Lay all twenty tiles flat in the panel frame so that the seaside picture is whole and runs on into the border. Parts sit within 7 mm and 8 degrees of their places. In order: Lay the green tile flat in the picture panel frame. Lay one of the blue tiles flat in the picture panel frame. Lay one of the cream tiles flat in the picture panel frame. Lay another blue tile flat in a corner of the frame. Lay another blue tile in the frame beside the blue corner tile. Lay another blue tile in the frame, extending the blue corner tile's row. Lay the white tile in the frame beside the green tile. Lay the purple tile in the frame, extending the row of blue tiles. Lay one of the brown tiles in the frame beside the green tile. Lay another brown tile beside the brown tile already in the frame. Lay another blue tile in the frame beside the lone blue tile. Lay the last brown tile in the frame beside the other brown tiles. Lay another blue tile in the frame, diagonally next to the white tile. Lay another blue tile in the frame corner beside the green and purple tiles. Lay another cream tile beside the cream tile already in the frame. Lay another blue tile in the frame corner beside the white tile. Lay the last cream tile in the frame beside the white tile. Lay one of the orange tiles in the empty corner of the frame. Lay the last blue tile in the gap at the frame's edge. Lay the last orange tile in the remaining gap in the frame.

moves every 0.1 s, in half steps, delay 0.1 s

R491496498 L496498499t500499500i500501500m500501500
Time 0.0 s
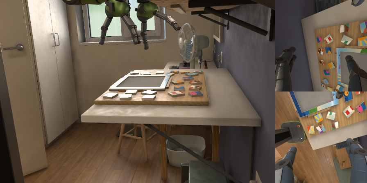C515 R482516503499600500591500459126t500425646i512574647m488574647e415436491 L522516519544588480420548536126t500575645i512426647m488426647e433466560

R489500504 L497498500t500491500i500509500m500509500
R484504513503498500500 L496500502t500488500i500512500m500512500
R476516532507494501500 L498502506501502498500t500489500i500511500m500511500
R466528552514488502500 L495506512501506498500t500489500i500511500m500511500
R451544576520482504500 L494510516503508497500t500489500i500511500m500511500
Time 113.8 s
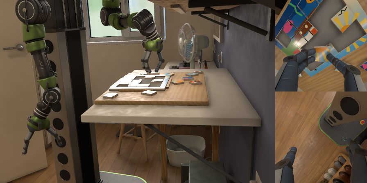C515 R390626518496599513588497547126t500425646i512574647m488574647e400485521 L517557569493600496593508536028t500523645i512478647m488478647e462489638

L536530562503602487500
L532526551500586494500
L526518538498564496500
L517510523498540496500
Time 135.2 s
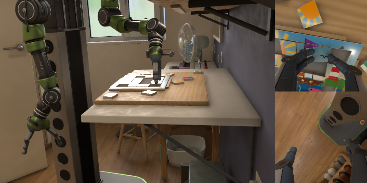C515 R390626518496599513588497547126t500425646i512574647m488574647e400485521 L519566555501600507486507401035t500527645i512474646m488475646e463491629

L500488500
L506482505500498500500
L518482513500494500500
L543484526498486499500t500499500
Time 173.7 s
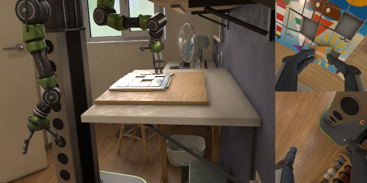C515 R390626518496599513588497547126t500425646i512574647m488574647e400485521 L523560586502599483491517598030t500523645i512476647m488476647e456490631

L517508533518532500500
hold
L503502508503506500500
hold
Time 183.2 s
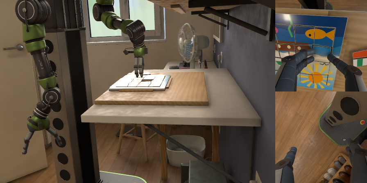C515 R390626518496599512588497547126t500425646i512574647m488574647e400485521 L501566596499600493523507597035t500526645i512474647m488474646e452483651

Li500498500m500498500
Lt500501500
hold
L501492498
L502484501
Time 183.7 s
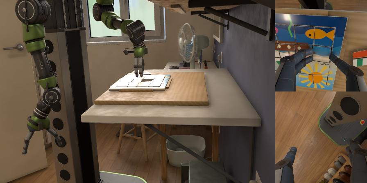C515 R390626518496599512588497547126t500425646i512574647m488574647e400485521 L501566596499600493523507597041t500530646i512472647m488471646e452483651

L504480511502498501500
L507482529503492500500
L515482560503482500500
L523484590506470500500
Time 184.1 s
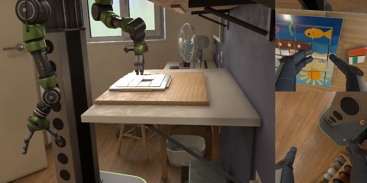C515 R390626518496599513588497547126t500425646i512574647m488574647e400485521 L502562600499600494519506598041t500530646i512472647m488471646e448482651

L529496614507460498500
L529510620508456499500
L521520602508464499500
L516520574507476501500
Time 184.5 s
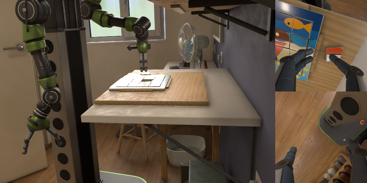C515 R390626518496599512588497547126t500425646i512574647m488574647e400485521 L506563618500600497497503600041t500530646i512472647m488471646e433481636

L511514543
L507506522503494500500
L503502508
hold
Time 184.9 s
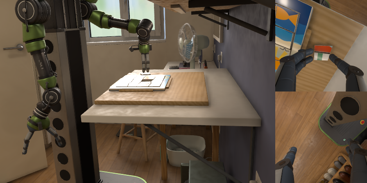C515 R390626518496599513588497547126t500425646i512574647m488574647e400485521 L508565624500600499491501600041t500530646i512472647m488471646e431481630

hold
hold
hold
L500508500t500497500i500502500m500501500
L502516501t500494498i500504499m500504499
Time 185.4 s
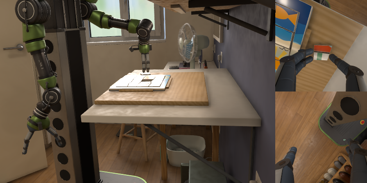C515 R390626518496599512588497547126t500425646i512574647m488574647e400485521 L508565624500600499491501600041t500530646i512472647m488471646e431481630

L502520501501500498500t500498500i500502500m500501500
L502518501m500501500
L500512500t500502501
Li500499500
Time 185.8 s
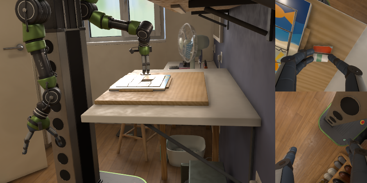C515 R390626518496599513588497547126t500425646i512574647m488574647e400485521 L508567624501600500491501600036t500527645i512474646m488473646e432481630

hold
hold
Lt500495500i500505500m500504500
Li500505500
Lm500504500
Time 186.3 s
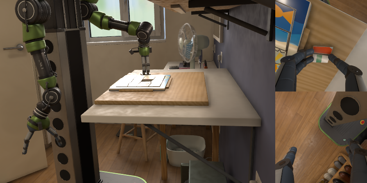C515 R390626518496599513588497547126t500425646i512574647m488574647e400485521 L508568624501600500491500600034t500526646i512475647m488475646e432482630

Lt500495498i500503499
Lt500488496i500509498m500509498
Lt500482493i500513496m500513496
L500494500t500483494m500512496
L500480500t500484494i500512496
L501466496499504502500
L501460490499512502500
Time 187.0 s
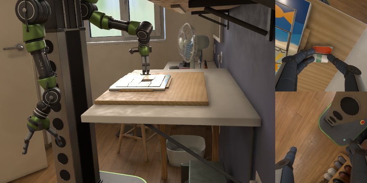C515 R390626518496599512588497547126t500425646i512574647m488574647e400485521 L508567624501600500491500600032t500524645i512475647m488475647e432481630

L502462476500528500500
L501466459500550500500t500484494i500513496m500513496
L502472439500572500500i500514496
L501476425500590500500
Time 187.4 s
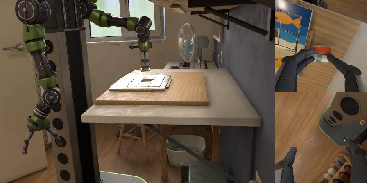C515 R390626518496599513588497547126t500425646i512574647m488574647e400485521 L508560619500600499509501600032t500524645i512475647m488475647e432479639

L503484413500602500500t500483494m500514496
L504490406499606502500
L502496402499608502500
L502498396499608502500
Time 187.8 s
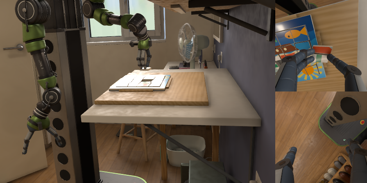C515 R390626518496599512588497547126t500425646i512574647m488574647e400485521 L508557607500600500556500583032t500524645i512475647m488475647e440479652

L500502389499606502500
L500506382499604502500
L500514382499598502500
L502522384497590500500
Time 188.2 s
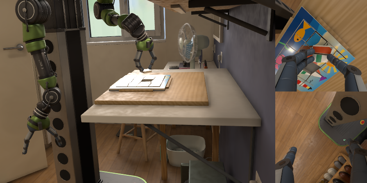C515 R390626518496599512588497547126t500425646i512574647m488574647e400485521 L508558590499600500594501535032t500524645i512475647m488475647e454481657

L502524402497572500500
L501522425497552500500
L501514453499532502500
hold
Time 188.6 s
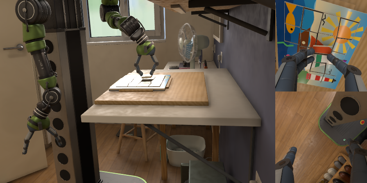C515 R390626518496599513588497547126t500425646i512574647m488574647e400485521 L508562571499600501599501488032t500524645i512475647m488475647e462486651

L501502493500506500500
L501500498498502499500
hold
hold
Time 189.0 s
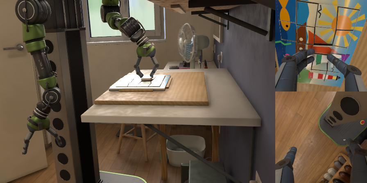C515 R390626518496599513588497547126t500425646i512574647m488574647e400485521 L508562569498600501599502484032t500524645i512475647m488475647e462486650

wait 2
L502500501
L502504501
L502508501
L502514501502500501500
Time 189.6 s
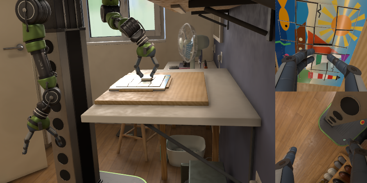C515 R390626518496599513588497547126t500425646i512574647m488574647e400485521 L508563570499600500599501483032t500524645i512475647m488475647e462486650

L500516500
L500516500
hold
hold
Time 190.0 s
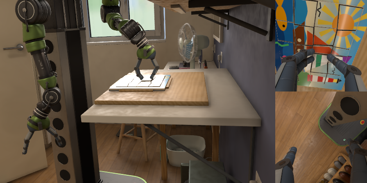C515 R390626518496599513588497547126t500425646i512574647m488574647e400485521 L508565570498600501599502483032t500524645i512475647m488475647e462486649

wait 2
Lt500485495i500512496m500512496
Lt500493498i500506498m500506498
Lt500502500i500499499m500499499
Lt500506501i500497500m500496500
Li500496500
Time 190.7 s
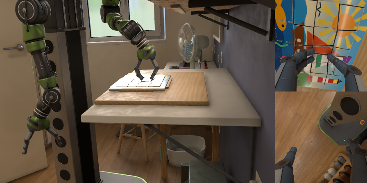C515 R390626518496599513588497547126t500425646i512574647m488574647e400485521 L508565570498600501599502483033t500525645i512475646m488475646e462486649

hold
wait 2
L500498500
L500490500
L499484502
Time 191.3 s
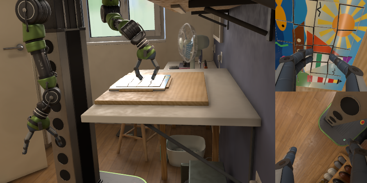C515 R390626518496599513588497547126t500425646i512574647m488574647e400485521 L508565570498600501599502483041t500530646i512471646m488471647e462486650

L498482506
L491468513
L484444525
L476414535
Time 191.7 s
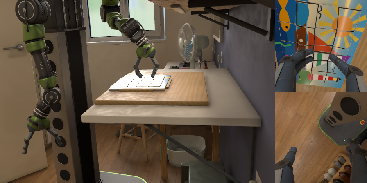C515 R390626518496599513588497547126t500425646i512574647m488574647e400485521 L508562570498600501599502483041t500530646i512471646m488471647e461485651

L471392541
L473400538
L478430529
L487464518
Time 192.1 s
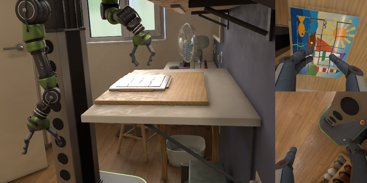C515 R390626518496599513588497547126t500425646i512574647m488574647e400485521 L503547576499600500599502483041t500530646i512471646m488471647e460481660

hold
L497496503
hold
hold
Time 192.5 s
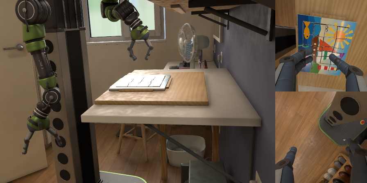C515 R390626518496599512588497547126t500425646i512574647m488574647e400485521 L502542579498600501599502483041t500530646i512471646m488471647e460479663

hold
hold
hold
hold
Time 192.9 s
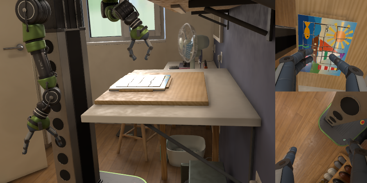C515 R390626518496599512588497547126t500425646i512574647m488574647e400485521 L501542579498600501599502483041t500530646i512471646m488471647e460479664

hold
hold
hold
hold
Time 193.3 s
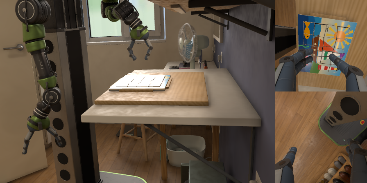C515 R390626518496599512588497547126t500425646i512574647m488574647e400485521 L501542579498600501599502483041t500530646i512471646m488471647e460479664

done
